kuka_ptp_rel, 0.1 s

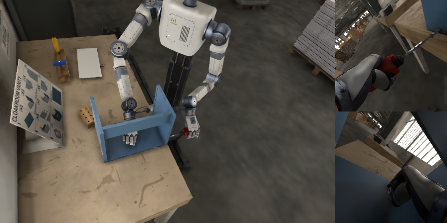R joints 62 8 -102 50 -28 -12 111, 705 60 876, 38 27 -88, 72 51 47, 0, tips 21 44 80, 17 49 125, 6 43 74, -10 40 66, -22 39 60. L joints -12 12 -9 108 -30 -68 65, 443 305 815, 15 9 -98, -70 -69 -17, 1, tips 15 -36 122, 21 -58 124, 5 -47 121, -12 -51 121, -27 -89 109. Torso joints 816. Base. Camera 1216 333 1888, -63 -16 -76, -43 89 16

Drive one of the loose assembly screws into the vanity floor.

L: PTP_REL {A1 0.12, A2 -0.02, A3 -0.01, A4 -0.15, A5 0.01, A6 0.03, A7 0.00}
L: GRIP(0.0)
